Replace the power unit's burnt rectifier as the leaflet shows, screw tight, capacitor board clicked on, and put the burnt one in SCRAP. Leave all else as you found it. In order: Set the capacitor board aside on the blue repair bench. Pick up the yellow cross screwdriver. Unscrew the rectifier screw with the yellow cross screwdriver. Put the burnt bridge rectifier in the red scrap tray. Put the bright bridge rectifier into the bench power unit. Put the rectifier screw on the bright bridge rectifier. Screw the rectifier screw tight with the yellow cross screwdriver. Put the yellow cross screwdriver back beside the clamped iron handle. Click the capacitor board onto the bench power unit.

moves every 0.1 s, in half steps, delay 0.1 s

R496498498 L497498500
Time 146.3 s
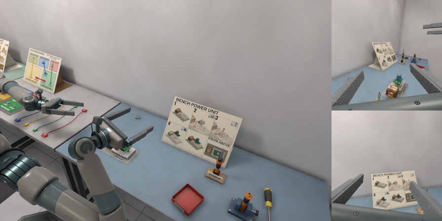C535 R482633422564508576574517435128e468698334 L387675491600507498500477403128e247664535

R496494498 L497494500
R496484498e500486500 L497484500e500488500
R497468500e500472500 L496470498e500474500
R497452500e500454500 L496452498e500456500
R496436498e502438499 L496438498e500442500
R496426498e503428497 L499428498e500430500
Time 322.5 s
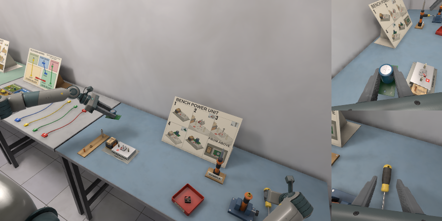C535 R638715389520577561595500468054e551668304 L436692501581558505507499400034e312647447

R490460482 L572498357499534498500
R490458482 L567502366499532498500
R490458482 L560506380500528500500
R492460481 L547516404500522500500
R492460481 L534526429500516500500
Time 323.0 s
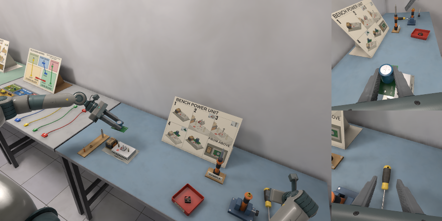C535 R637707385520577561595500468054e552666297 L451692472581558487484499401034e318649448

R490462482 L518536456
R490460482 L507544478499506498500e518526500
R490460482 L499550490
R490460482 L497554497
R490460482 L497554497
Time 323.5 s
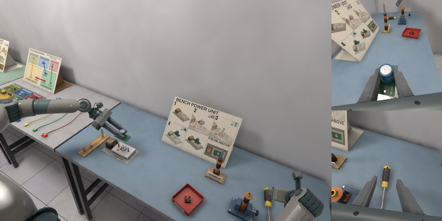C535 R636700382520577561595500468054e553664293 L455699465580557481478499402034e321652448

R492460481 L497554500
R491462484 L499550498
R493468485 L497544500
R492474488 L497534500
R495480491 L497522500
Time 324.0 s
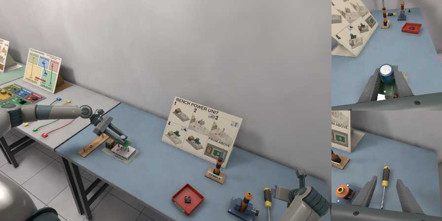C535 R635693379520577561595500468054e553661289 L455711465580557481478499402034e322659447

R495486494 L497512497
hold
hold
hold
hold
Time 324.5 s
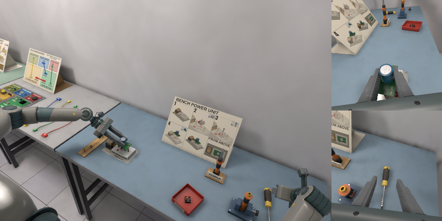C535 R635691378520577561595500469054e554660288 L455713465580557481478499402034e322660447

L497498500
L497498500503500500500
L496500501
L494504500
L494506500502498499500
L494510500
L496512501502498499500
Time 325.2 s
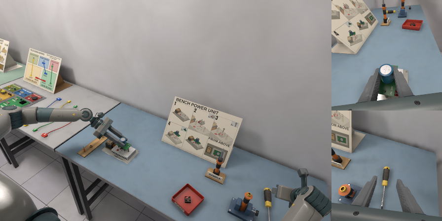C535 R635691378520577561595500469054e554660288 L454714465580557482479500402034e322661446

L497512500502500499500
L497512500
L496516498
L497516500
L497514500
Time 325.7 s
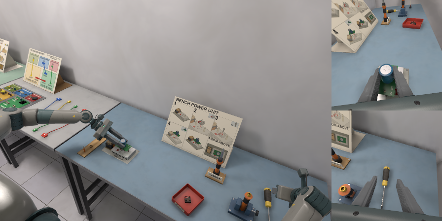C535 R635692378520577561595500469054e554660288 L454717465580557483478501402034e322663446

L496516498
L497522500
L497526500
L496528501
L496530501
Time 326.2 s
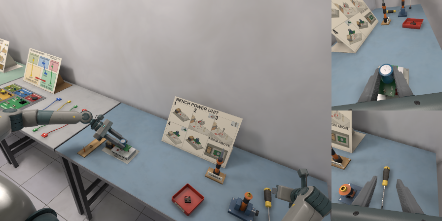C535 R634691378520577561595500469054e553660289 L454717465581556482478501402034e322664446

L498500501500500500500
L497500500
hold
hold
hold
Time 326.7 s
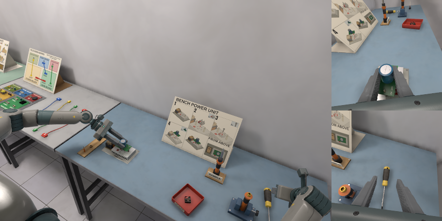C535 R635692378520577561595500469054e554661289 L454717465581556482478500402034e322664446

hold
L496498501501498502500
L496496501
L496494501
L496492501
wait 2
L496496498500500500500
hold
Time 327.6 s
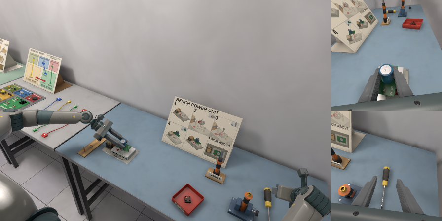C535 R635691378520577561595500469054e554660288 L454717465581557482478500402034e322664446

hold
hold
L496498498500500500525
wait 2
L497500497
hold
L497494500
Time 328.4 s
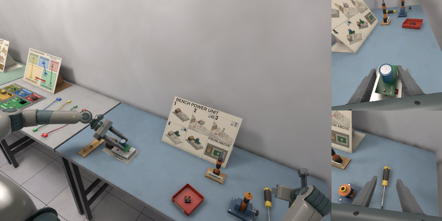C535 R635691378520577561595500469054e553660288 L454717465581557482478500402059e321664446

L491486502501500502500
L484474503
L477462504
L467448505
L457434508
